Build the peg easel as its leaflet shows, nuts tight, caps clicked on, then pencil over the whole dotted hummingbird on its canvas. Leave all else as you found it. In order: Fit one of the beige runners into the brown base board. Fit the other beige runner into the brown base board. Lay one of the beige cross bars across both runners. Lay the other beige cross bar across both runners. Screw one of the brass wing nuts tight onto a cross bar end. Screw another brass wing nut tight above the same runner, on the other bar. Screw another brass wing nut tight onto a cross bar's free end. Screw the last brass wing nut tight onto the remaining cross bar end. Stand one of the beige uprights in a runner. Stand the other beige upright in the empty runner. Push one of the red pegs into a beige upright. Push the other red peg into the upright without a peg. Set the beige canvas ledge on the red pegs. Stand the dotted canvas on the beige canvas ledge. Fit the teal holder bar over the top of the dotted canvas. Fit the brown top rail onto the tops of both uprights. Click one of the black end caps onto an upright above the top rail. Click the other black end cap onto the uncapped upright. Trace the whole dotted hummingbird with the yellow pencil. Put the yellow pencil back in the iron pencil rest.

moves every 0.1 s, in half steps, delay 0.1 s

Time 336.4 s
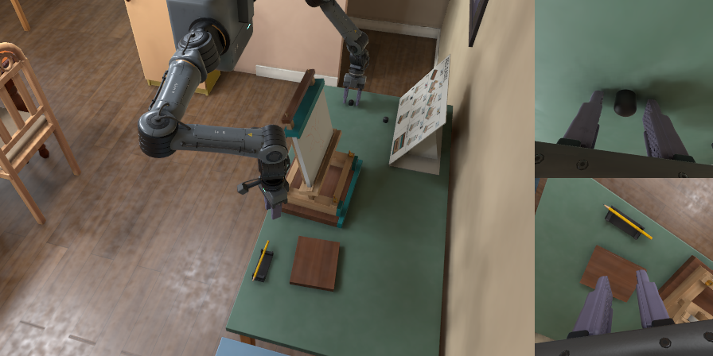C550 R502792467500600500457500590030e432706466 L596866678489593464596500471048e553742703

L500500500500500500465
hold
L500500500
hold
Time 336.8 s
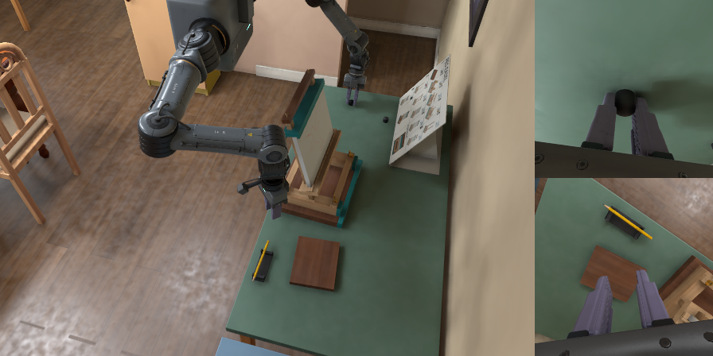C550 R502792467500600500457500590030e432706466 L596866678489593464596500471022e553742703

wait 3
L500486500e507482508
L500468500
L499444498500502500500
L494424494502508499500
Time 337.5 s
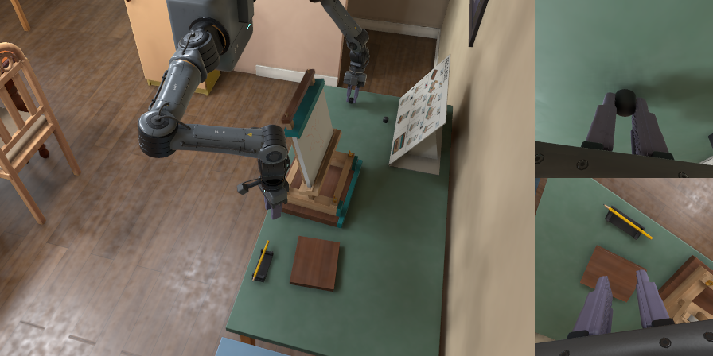C550 R502792467500600500457500590030e432706466 L596862678489593464596500471022e554738705

L493406488503512496500
L490400485502514495500
L486398483502516495500
L485398481503516496500
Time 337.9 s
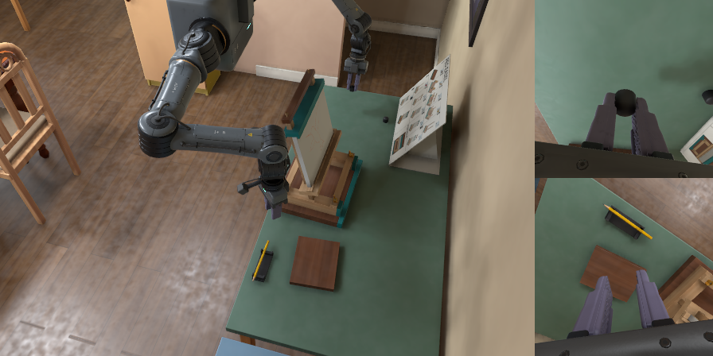C550 R502792467500600500457500590030e432706466 L594841676490594467593497462022e552722717

L485400476503518496500e486438528
L484402475503518496500
L480402472503518496500
L476404470503518496500
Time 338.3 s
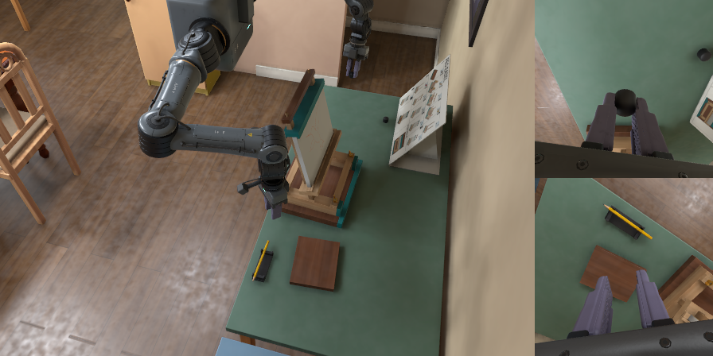C550 R502792467500600500457500590030e432706466 L591819671489595470587494450022e548709724

L475406466503520496500
L474408464503520496500
L473408460502520495500
L469410456503522496500e501462497
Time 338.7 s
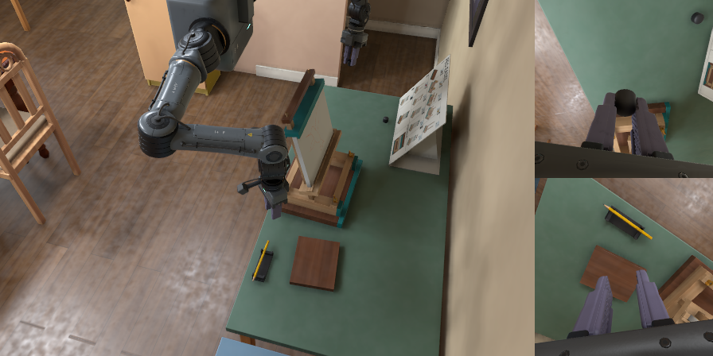C550 R502792467500600500457500590030e432706466 L585798663489596474578492438022e544702729

L465414453503522496500
L465416449503522496500
L462422448503524496500
L460424444504526495500
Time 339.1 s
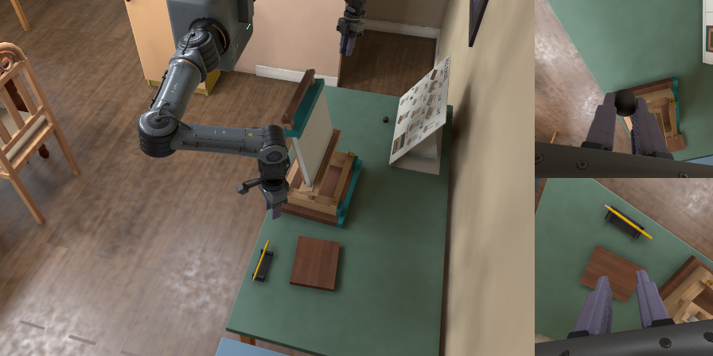C550 R502792467499600500457500590030e432705465 L577779652489597478566490426022e545694728

L456426440504526495500
L454430436503526496500e521442459
L453436435503528496500e520432450
L452440433504528495500e523438442
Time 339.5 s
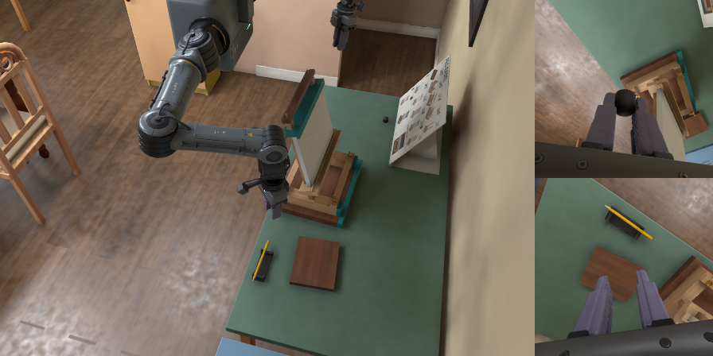C550 R502792467499600500457500590030e432706465 L568763639489598483549490414022e549685721

L450446429504530498500e526448435
L448450426504532498500e525450429
L445458425503532496500e522452420
L443464422504534495500e520454412
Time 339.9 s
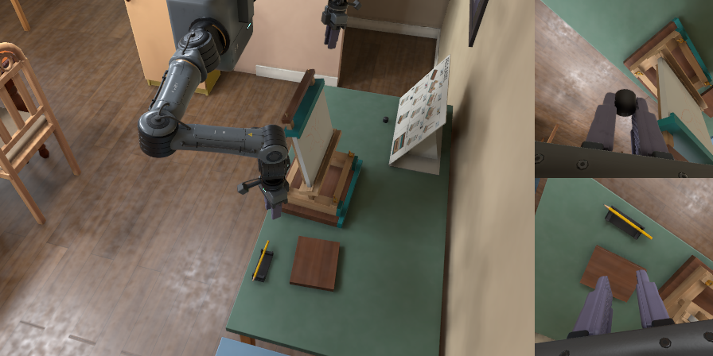C550 R502792467500600500457500590030e432706465 L556751623489599489528492404022e554672706

L442470420505538497500e519458401
L441478421504540500500e513464395
L441490418504544500500e507466389
L443502422506548499500
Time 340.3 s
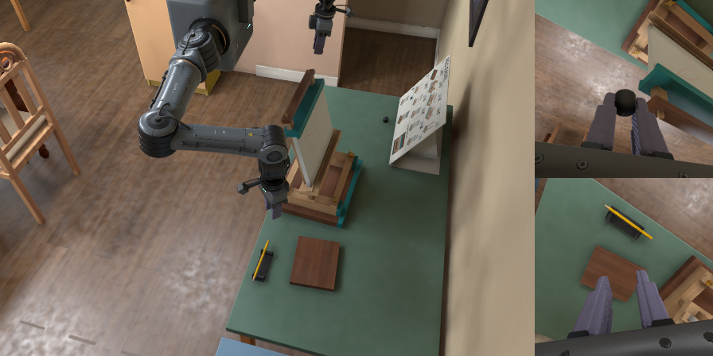C550 R502792467500600500457500590030e432706465 L543745606488599496498496400022e558662685

L451512436504548500500
L462518452504542503500
L481512474503524501500
hold
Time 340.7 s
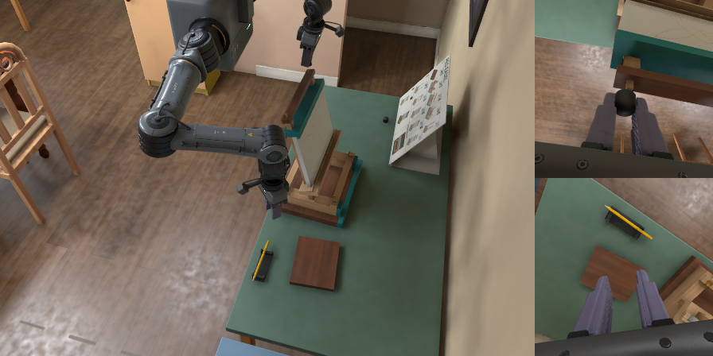C550 R502792467499600500457500590030e432706465 L534748593488599504466500406022e558659662

hold
hold
L502502499
L503506501
